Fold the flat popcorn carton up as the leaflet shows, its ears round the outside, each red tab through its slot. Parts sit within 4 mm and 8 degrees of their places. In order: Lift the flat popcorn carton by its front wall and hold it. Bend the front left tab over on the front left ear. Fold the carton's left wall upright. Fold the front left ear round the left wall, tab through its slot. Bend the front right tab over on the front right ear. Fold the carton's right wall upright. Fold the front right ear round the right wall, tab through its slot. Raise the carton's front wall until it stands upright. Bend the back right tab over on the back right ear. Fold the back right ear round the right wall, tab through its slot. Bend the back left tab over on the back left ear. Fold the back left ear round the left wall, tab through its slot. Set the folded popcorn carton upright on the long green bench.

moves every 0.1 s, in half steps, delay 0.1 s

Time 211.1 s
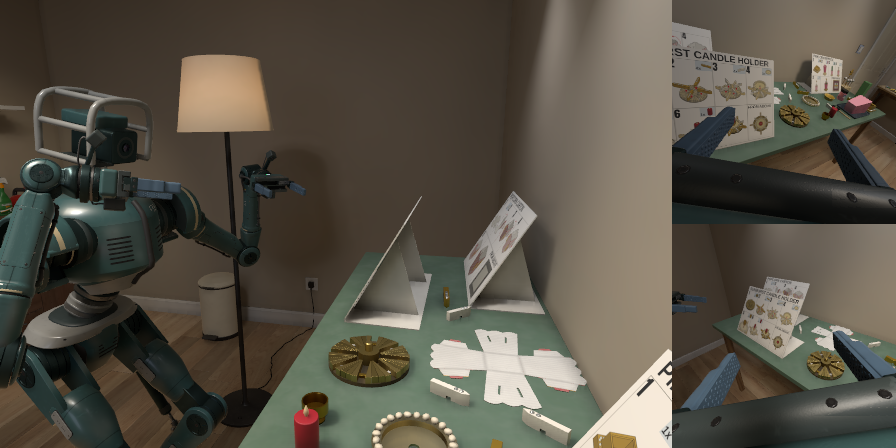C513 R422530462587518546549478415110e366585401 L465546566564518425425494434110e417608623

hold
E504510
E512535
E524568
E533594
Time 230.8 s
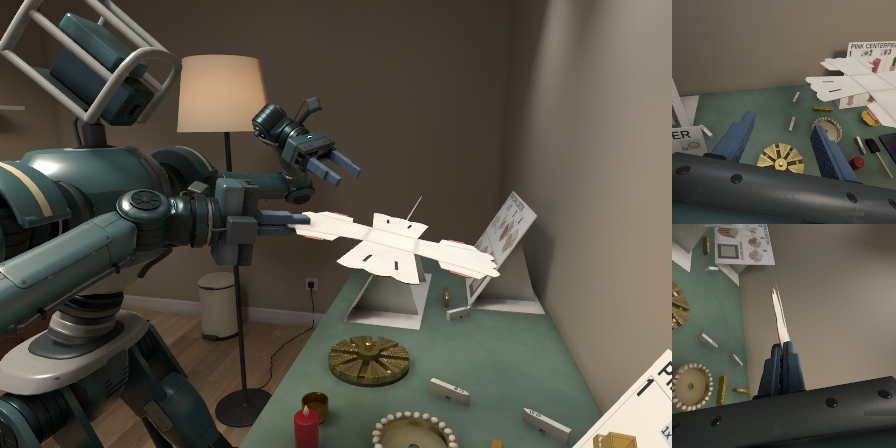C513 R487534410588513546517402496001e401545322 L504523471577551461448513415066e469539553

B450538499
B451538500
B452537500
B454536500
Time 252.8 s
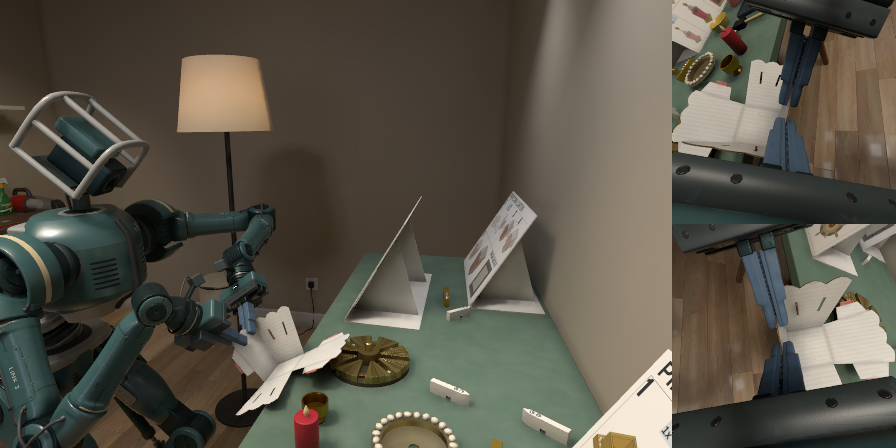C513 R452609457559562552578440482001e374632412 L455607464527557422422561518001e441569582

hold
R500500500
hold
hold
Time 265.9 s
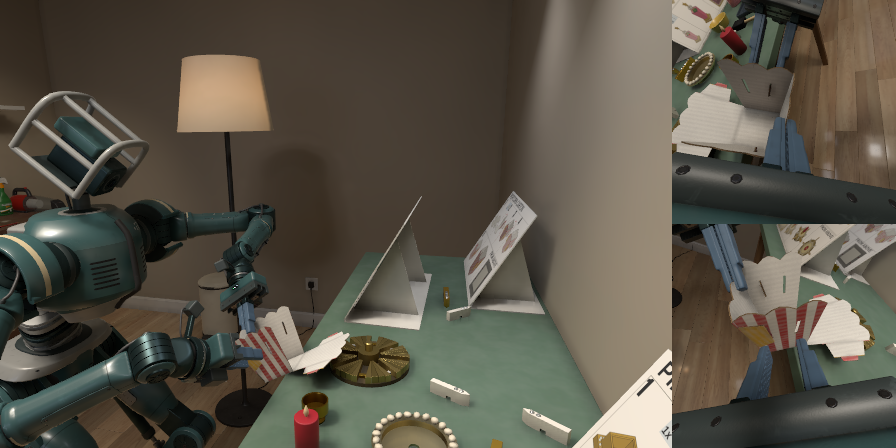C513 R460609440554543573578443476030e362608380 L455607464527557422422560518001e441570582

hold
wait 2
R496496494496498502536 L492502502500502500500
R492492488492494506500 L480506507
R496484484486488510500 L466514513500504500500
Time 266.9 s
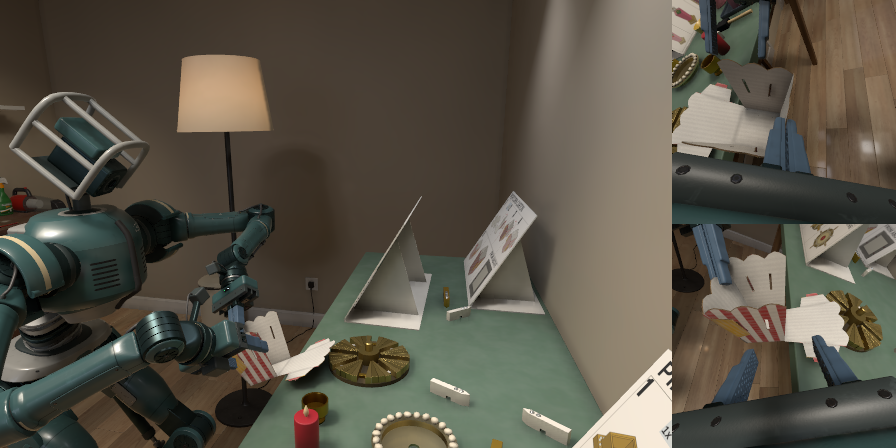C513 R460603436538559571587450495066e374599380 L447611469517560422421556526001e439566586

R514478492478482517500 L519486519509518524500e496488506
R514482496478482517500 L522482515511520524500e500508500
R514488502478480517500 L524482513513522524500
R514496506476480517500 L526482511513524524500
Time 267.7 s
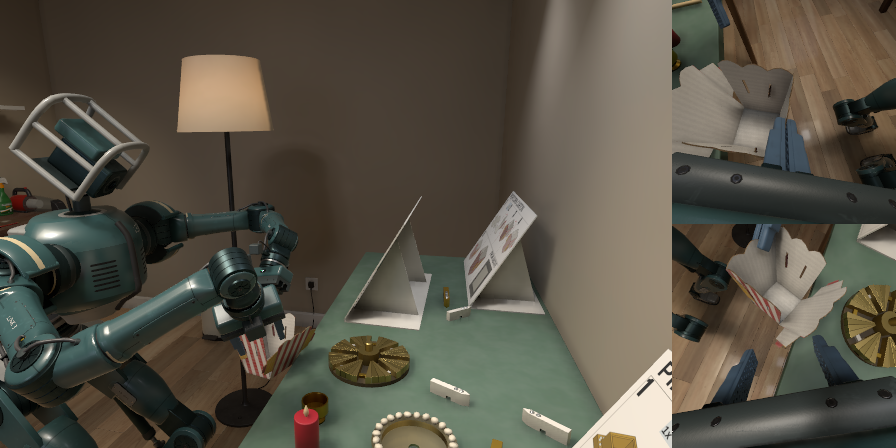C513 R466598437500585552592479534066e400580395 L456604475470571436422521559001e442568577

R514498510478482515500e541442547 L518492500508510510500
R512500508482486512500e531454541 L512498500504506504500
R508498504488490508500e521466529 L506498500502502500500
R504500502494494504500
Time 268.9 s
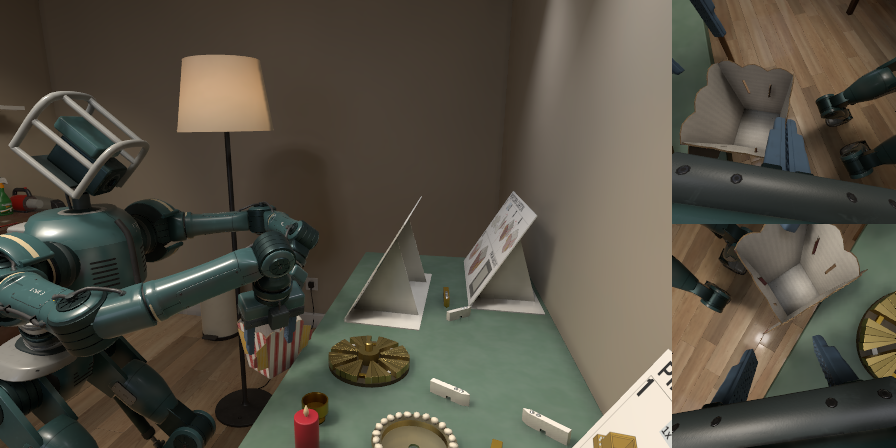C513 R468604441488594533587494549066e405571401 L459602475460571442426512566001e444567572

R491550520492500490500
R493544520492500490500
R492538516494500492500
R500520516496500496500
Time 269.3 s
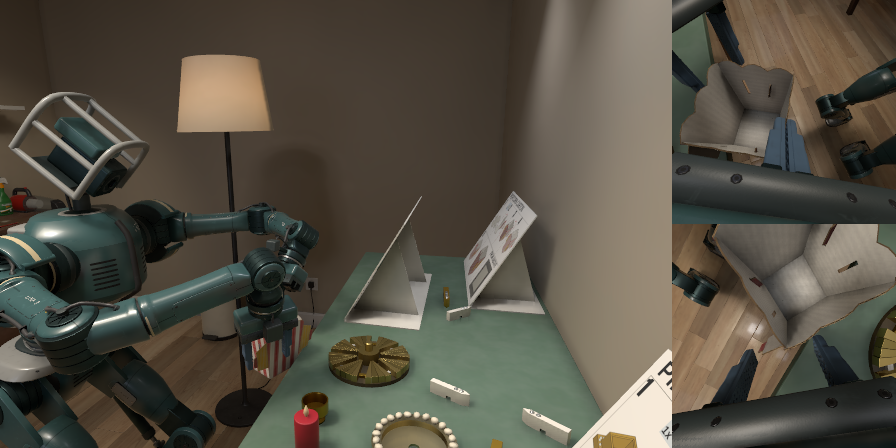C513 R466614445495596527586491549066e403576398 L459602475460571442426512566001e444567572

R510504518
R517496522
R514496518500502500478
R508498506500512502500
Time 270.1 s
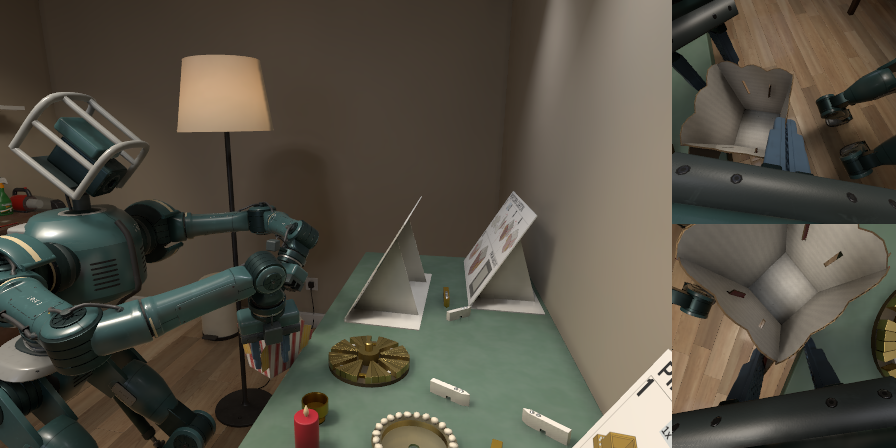C513 R467615446496596527594494533044e404576399 L459602475461571442425512565001e443567572

R498502494
hold
R500500500500498500462
hold
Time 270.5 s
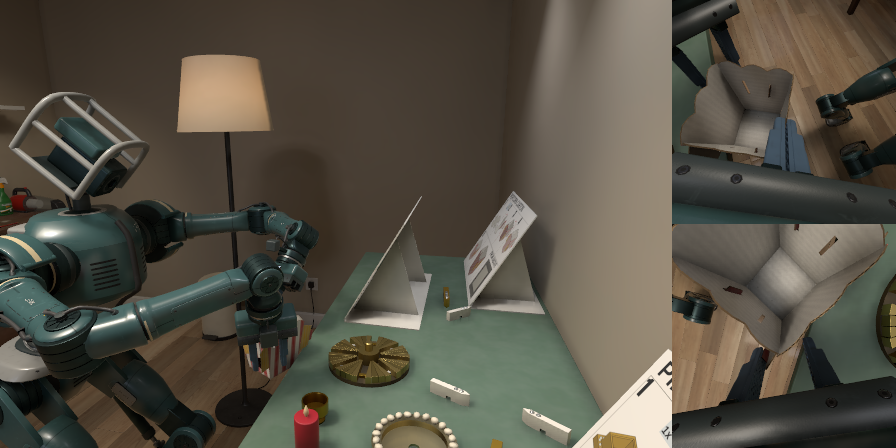C513 R467615445497596527596495528042e402577397 L459602475461571442425512566001e444567572

hold
hold
hold
hold
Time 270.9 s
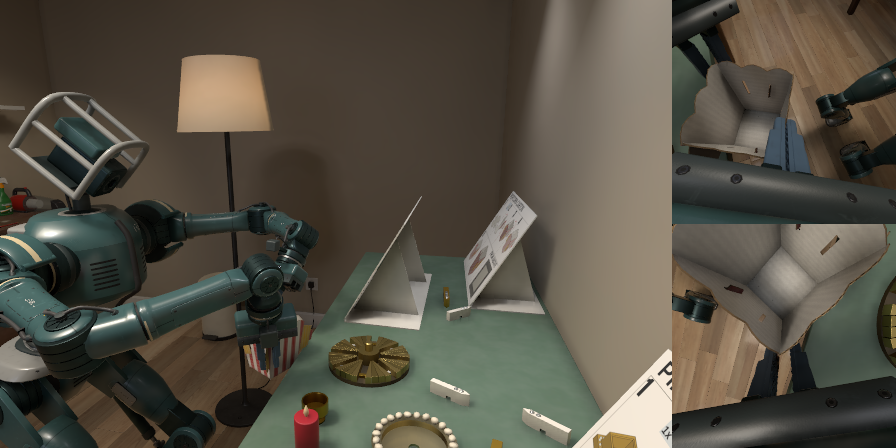C513 R467615445497596527596495528006e402576397 L459602475461571442425512566001e444567572

hold
hold
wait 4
R502500500500500500497
hold
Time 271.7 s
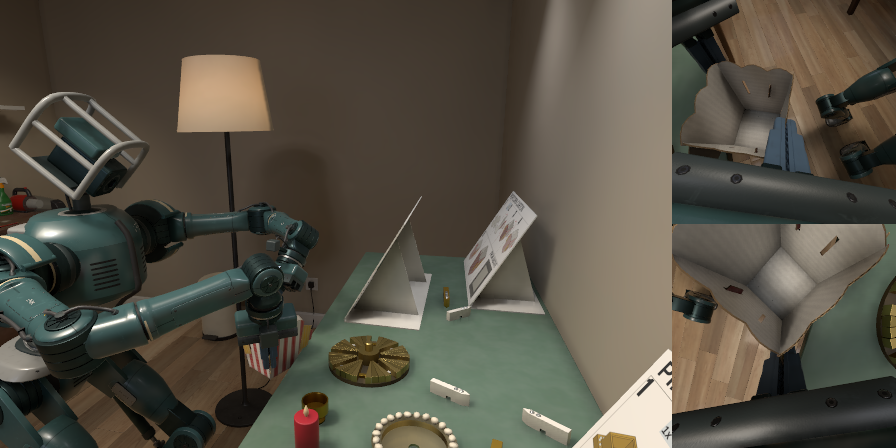C513 R467615445497596527596495528003e403576398 L459602475461571442425512566001e444567572

hold
hold
R502500500500502498540
R502500500500502498540
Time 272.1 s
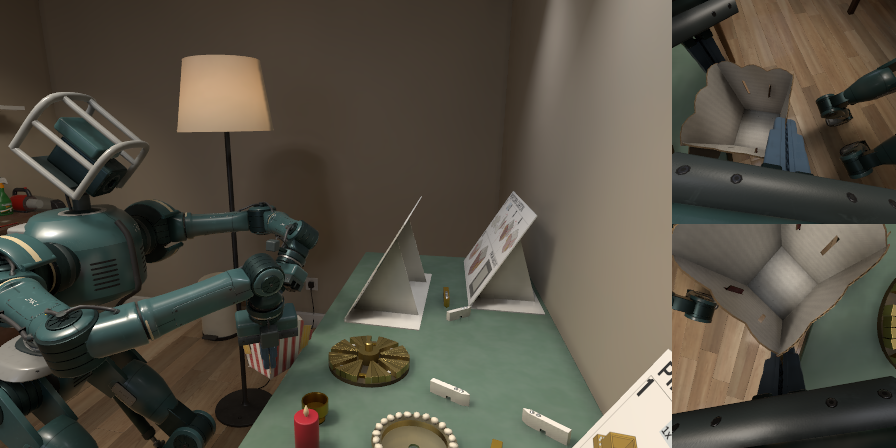C513 R467615445496596527596496528002e403576398 L459602475461572442425512566001e444567572

R500500500500500498540
R500500500500500500540
hold
hold
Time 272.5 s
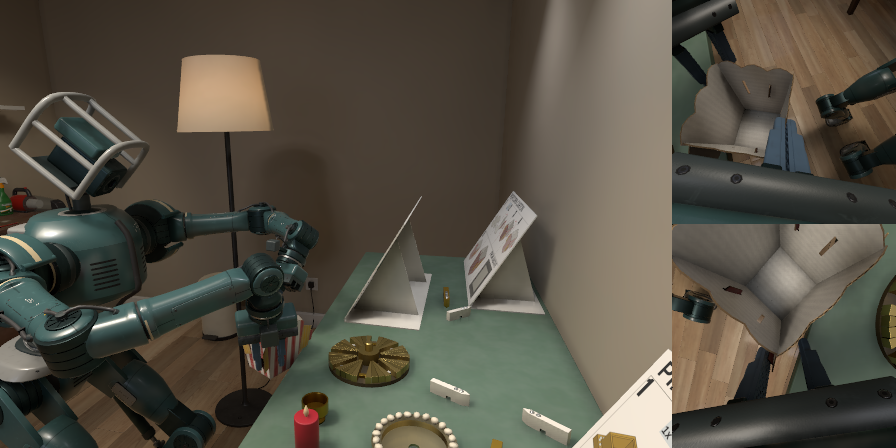C513 R467615445497596527596496528042e403576398 L459602475461571442426512566001e444567572

hold
hold
hold
hold
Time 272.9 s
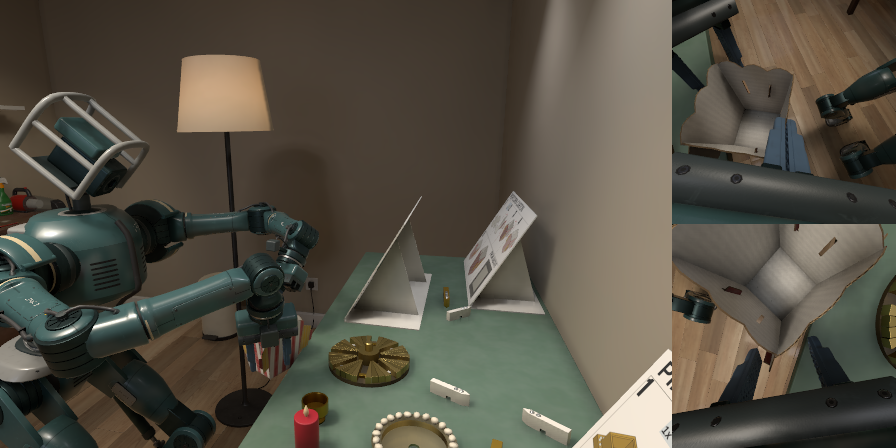C513 R467615445497596527596496528056e403576398 L459602475461571442426512566001e444567572

hold
hold
R473502481502504500488
R449506467504510504500 L502500498
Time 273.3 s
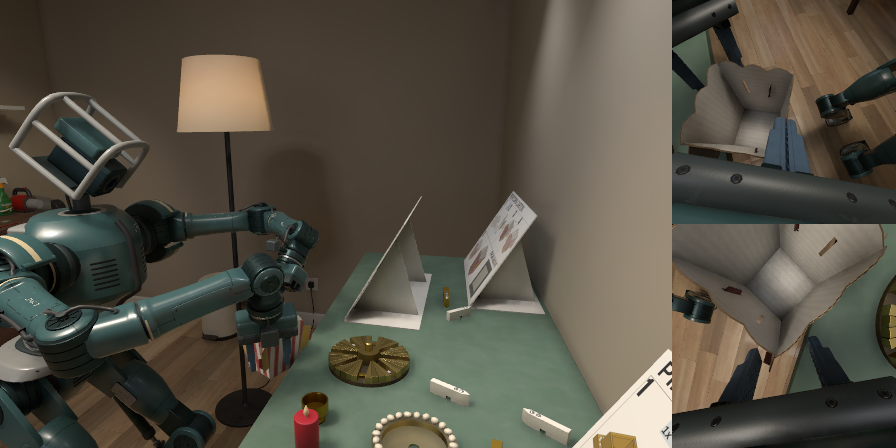C513 R467615445497596527596496528055e403576398 L459602475461571442426512566001e444567572

R449504475506522506500 L504500498
R466500501506530508500
R476496515506534510500
R479496521508534510500
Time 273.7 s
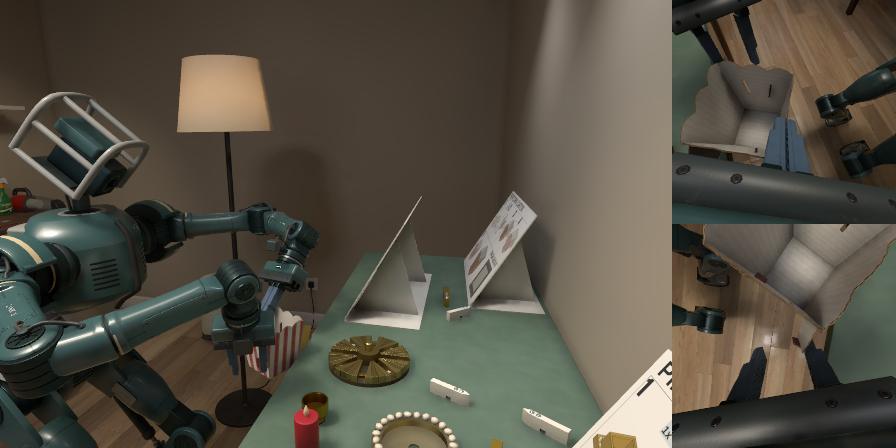C513 R457615442498595532600500507044e394579388 L459602475460571442426512566001e444567571

R483496524508536508500
R489496528508536508500
R495494528506532508500
R499494526506528506500
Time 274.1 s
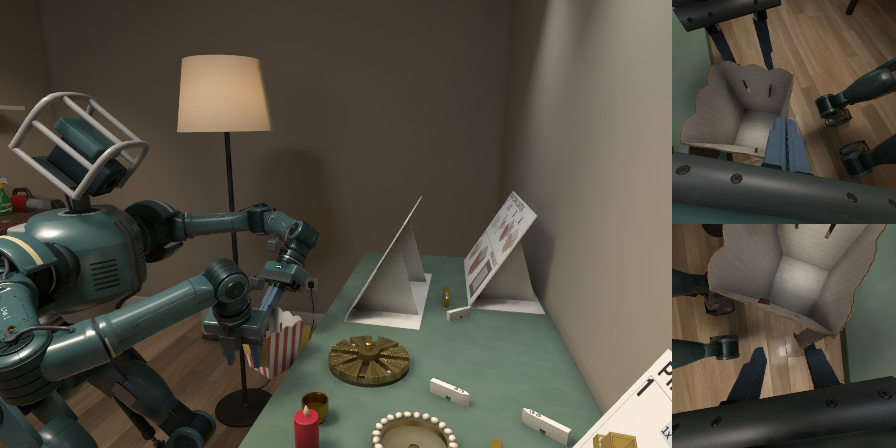C513 R454614448501593537598506482044e392580387 L459602475460571442426512566001e444567571

R503496522506526504500
R502498516506522504500
R504498514504518504500
R508498514502514502500
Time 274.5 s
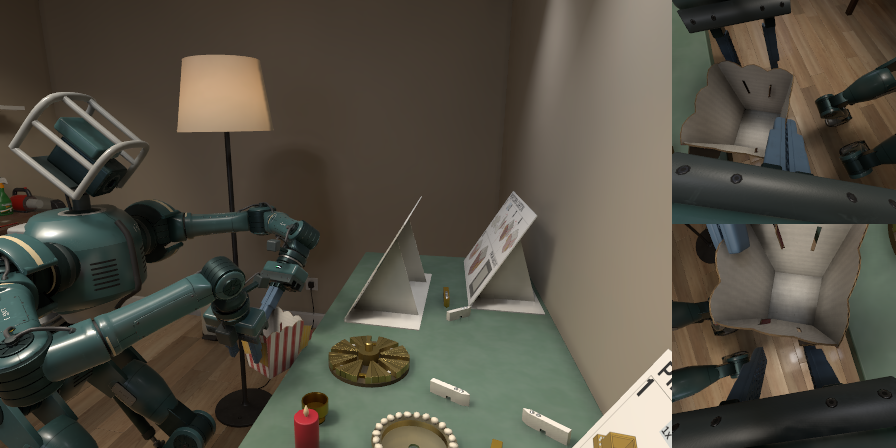C513 R454613452505591540593510466043e392580387 L459602475460571442426512566001e444567571

R506498510502508500500
R502494500
R491470480 L502502500
R481448465500500498477 L500502500
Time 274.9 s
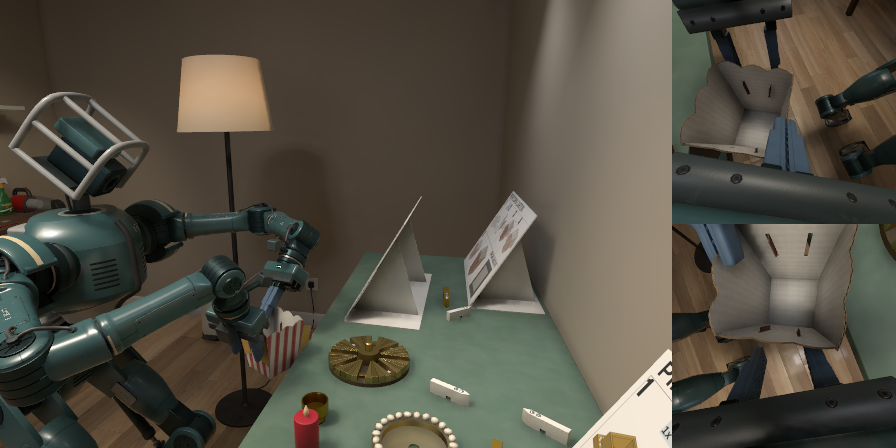C513 R454611451506591541592511462044e392580386 L459602475460571442426512566001e444567571

R483460470
R494484488
R500496498
hold
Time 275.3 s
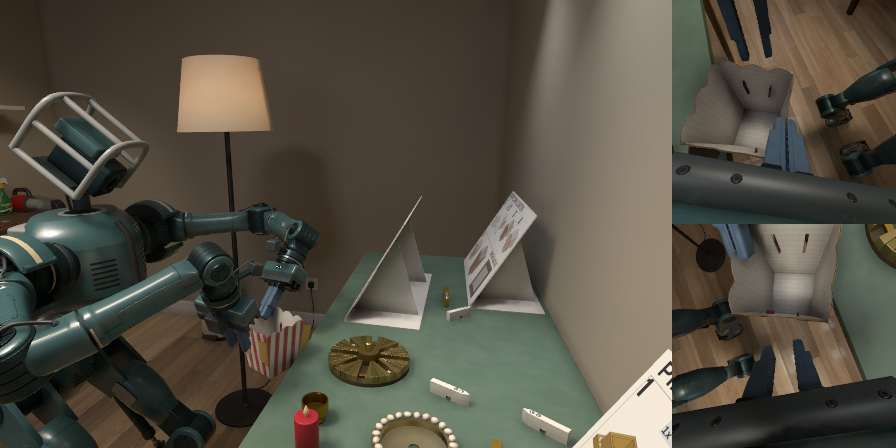C513 R452605447507591540592510462020e389577384 L459602475460571442426512566001e444567572

hold
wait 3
R496490500502502498500
R492478500504504494500
R486466508508512488500
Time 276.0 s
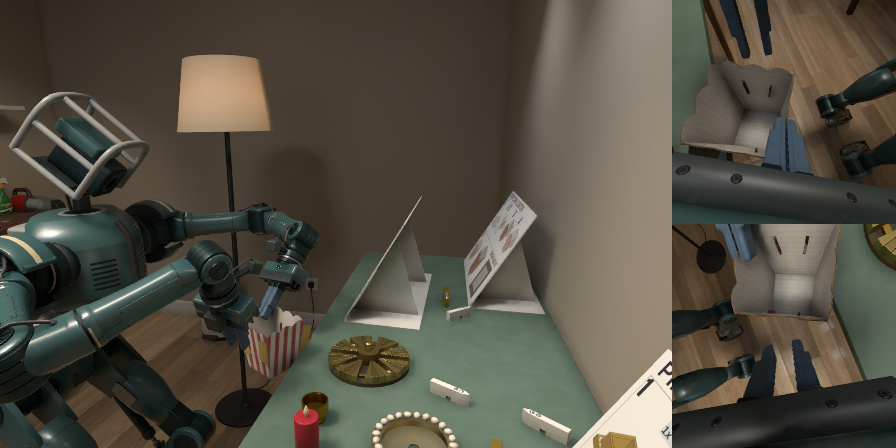C513 R451603447509590542592509461020e388577383 L459602475460571442426512566001e444567572

R483462518510518482500
R481462529511520478500
R483466534513520476500
R493480546513520476500
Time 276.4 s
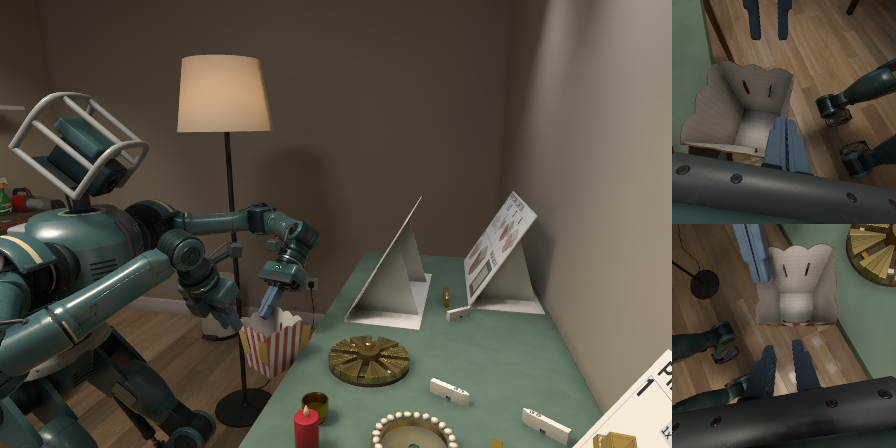C513 R447595453529584546586498448020e381576378 L459602475460571442426512566001e444567572

R506496558513520476500
R516514566513518478500
R522526561511516482500
R521536545508510490500
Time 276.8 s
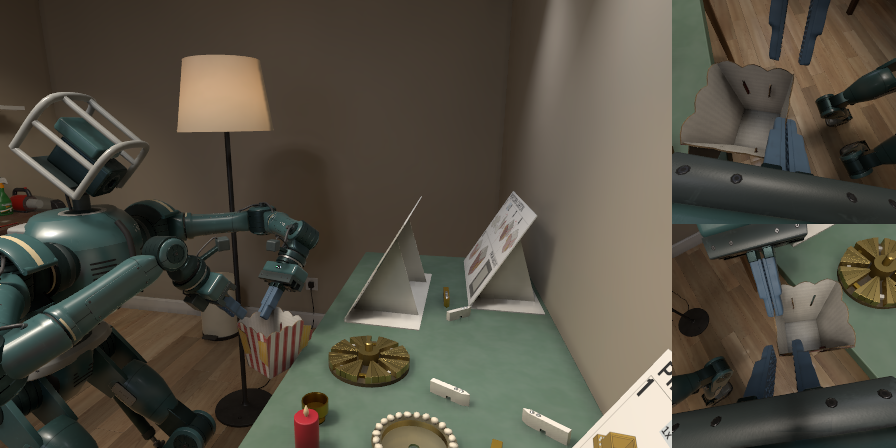C513 R450597465548573548577491437020e383580380 L459602475460571442426512566001e444567572

R519538527504504496500
R514532512
R510522506
hold
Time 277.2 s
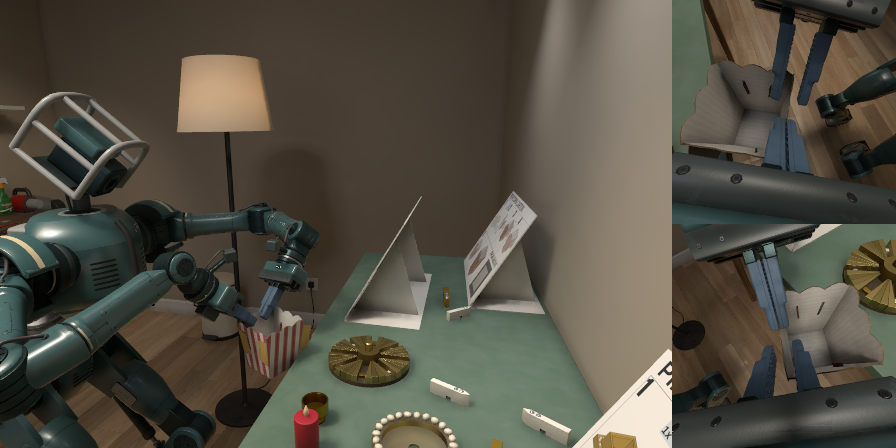C513 R453604470550572548576490435020e386584382 L459602475460571442426512566001e444567572

hold
R500500500
R500500500500500498495
hold
R500500500500500500495
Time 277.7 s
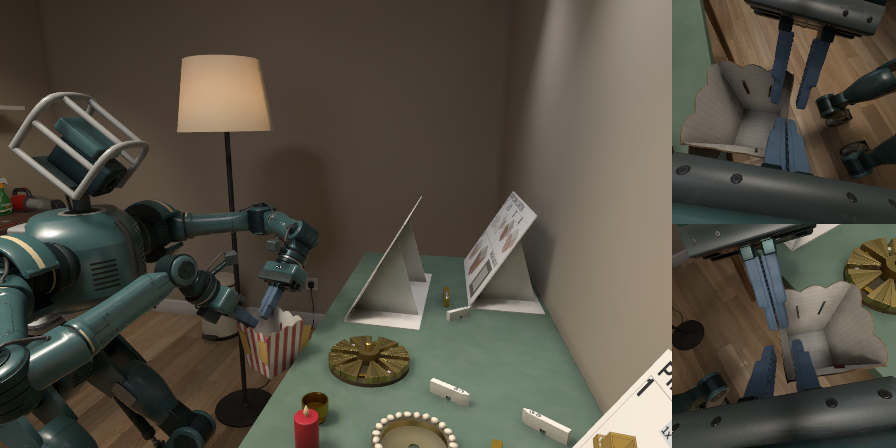C513 R453604470551571548575490435015e386585382 L459602475460571442426512566001e444567572

hold
R500500500500500500497
hold
R500500500500500500497
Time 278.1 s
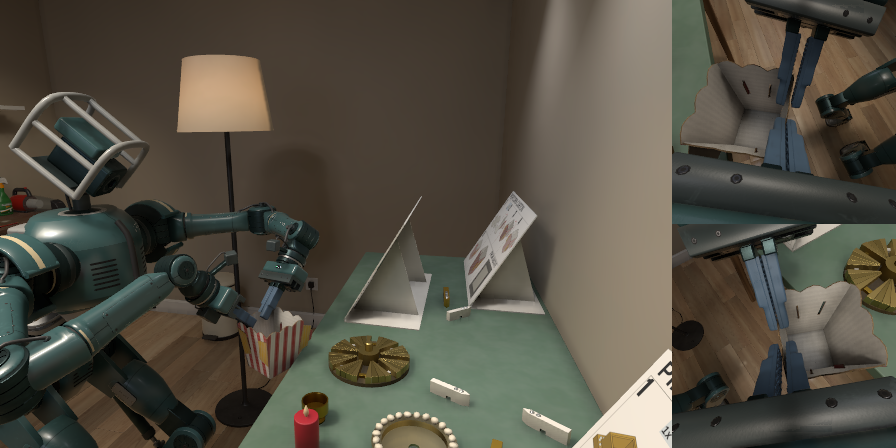C513 R453604470551571548575490435007e386584382 L459602475460571442426512566001e444567572

hold
hold
hold
R500500500500500500497
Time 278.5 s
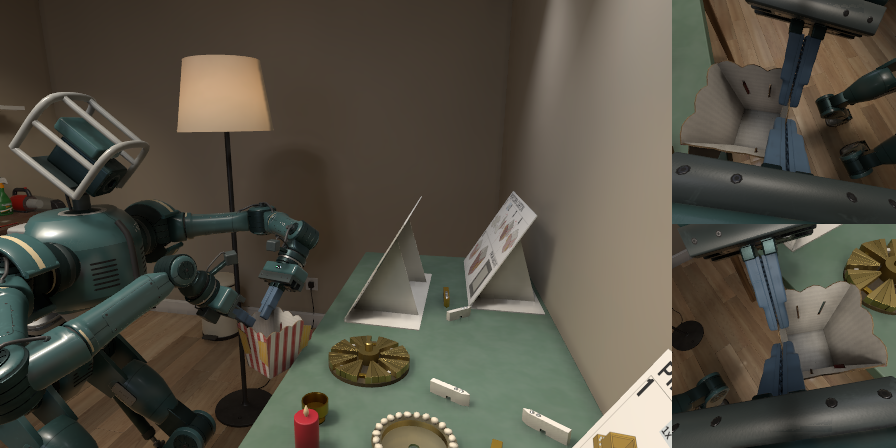C513 R453604470551571548575490435001e386584382 L459602475460571442426512566001e444567572

hold
hold
L502500500500500498523
hold
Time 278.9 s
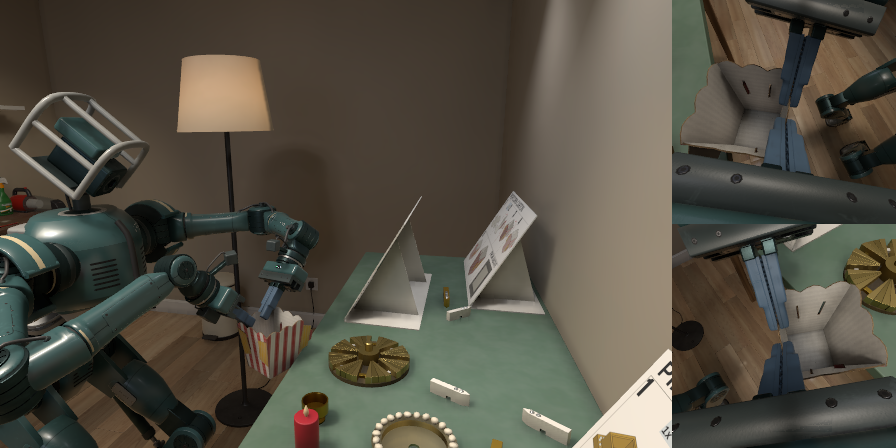C513 R453604470551571548575490435001e386584382 L459602475460571442426512566001e444567572

hold
hold
hold
hold
L502490504
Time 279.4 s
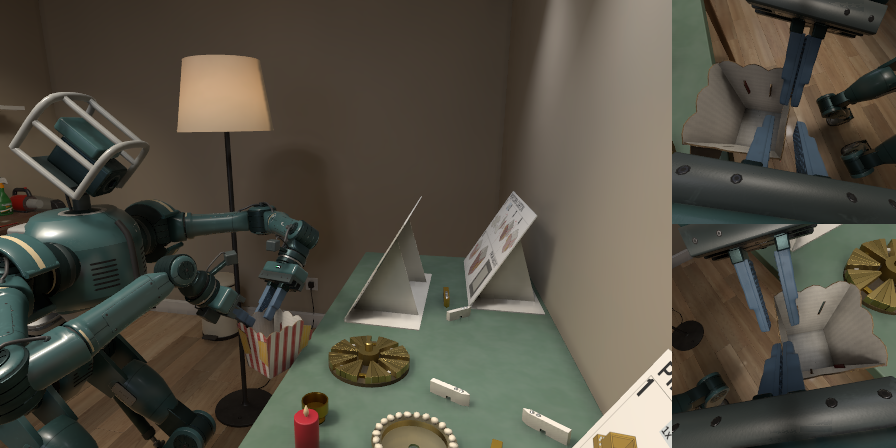C513 R453604470551571548575490435001e386584382 L459602475461572442426513566023e444567572

L510474514500502500500
R500498500498500498500 L518460517500508494540
R498496500496500496500 L524454517502518484540
R496494502494500494500 L524458511503524478537
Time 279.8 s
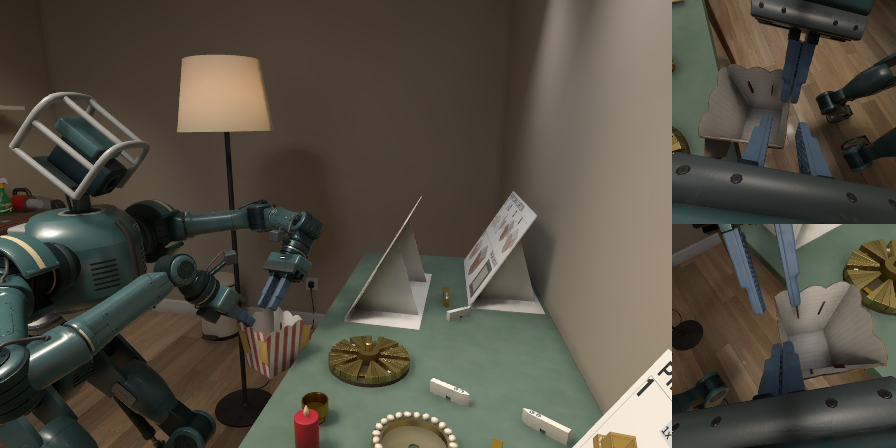C513 R453604470552571547575488435001e386584382 L463594478461574445431516571037e443564571

R494492502494500492500 L524466505503526476500
R494492502494502492500 L522474501503528476500
R496492502494502492500 L522476501503528476500
R494494504494500492500 L522476501503528476500
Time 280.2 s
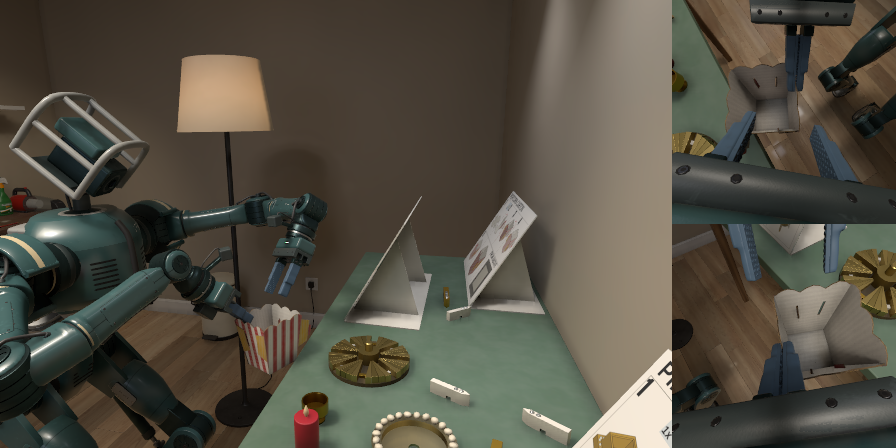C513 R452602470556571544574482435001e386583383 L467589479464581453448524582065e444559566

R494494504494500492500 L522476501503528476500
R494492502494500492500 L522478499503528476500
R496492502494500492500 L522478499503526476500
R496492502494500494500 L520480497503526476500
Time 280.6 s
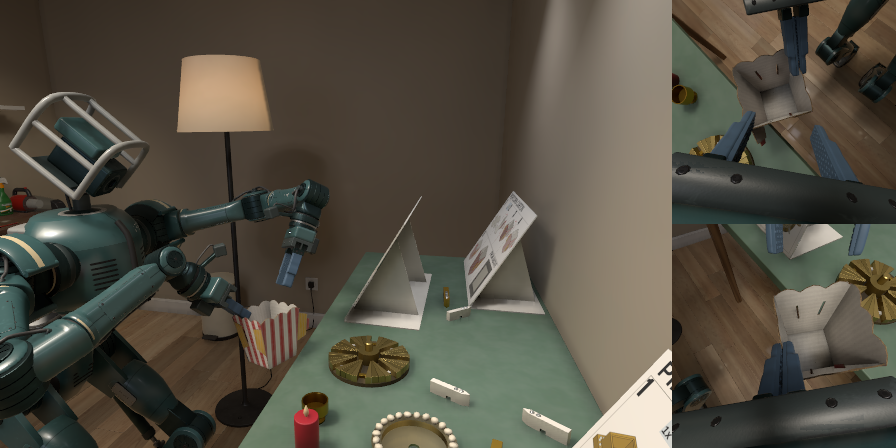C513 R451600471560569540573474437001e387582383 L472583479471588463473530592065e443553557

R494492502494500494500 L516484494503528476500
R494494502494500492500 L514490490503528476500
R494494502494500492500 L514492488501528476500
R496492502494500492500 L512492488501528476500
